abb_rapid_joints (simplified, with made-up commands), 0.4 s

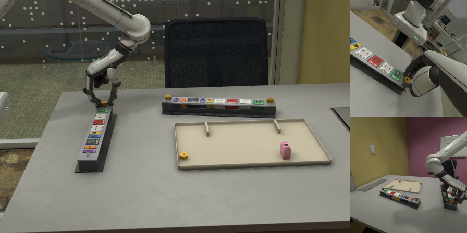R joints -14 41 84 -26 111 158, 526 134 66, -1 0 -100, -100 5 1, 23, tips 21 43 177, 33 88 177, 9 88 178, -14 60 80, -31 59 72. Torso joints 451. Base. Camera 624 -1525 741, 9 91 -41, 99 -11 -2
MoveAbsJ [-13.9,41.0,84.4,-26.0,110.7,157.9], v10, fine, tool0;
g_MoveTo 23.3;
Set_thumb [20.9,43.4,176.5];
Set_index [33.3,88.3,177.3];
Set_middle [8.7,87.8,177.6];
Set_ring [-14.2,60.1,79.7];
Set_little [-31.2,59.2,72.1];
Set_torso [451.0];
Set_base [0.0,0.0,0.0];

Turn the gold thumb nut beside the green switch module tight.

MoveAbsJ [-24.0,38.0,89.4,-45.9,107.1,131.0], v200, fine, tool0;
g_MoveTo 25.7;
Set_thumb [21.0,42.2,176.4];
Set_index [33.3,89.5,177.3];
Set_middle [8.7,90.2,177.6];
Set_ring [-14.2,57.0,86.4];
Set_little [-30.2,55.6,77.8];
Set_base [0.1,0.0,0.0];
